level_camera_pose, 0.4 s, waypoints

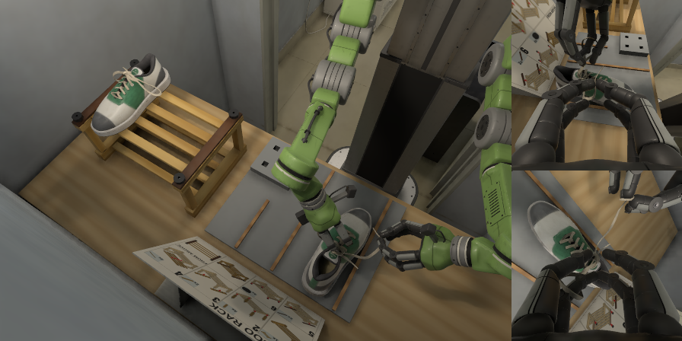R 160 855 290, 44 85 -30, 20 -42 -89, 12, tips 18 -13 147, 18 16 146, -18 6 145, -18 -5 142. L 266 832 273, -70 62 34, 44 0 90, 0, tips 18 5 144, 18 -10 144, -18 -19 146, -18 19 147. Base. Camera 1024, -4 87 49, 100 4 0
R540714322544585470520458411012t500500500i500500500m500500500r500500500 L567708318430562534544500590000t500500500i500500500m500500500r500500500 B500500500

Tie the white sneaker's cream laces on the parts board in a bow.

R540714323544585470520458412013t500499501m500491495r500506498 L566708318430562535544500590000t500491495i500514493r500501501
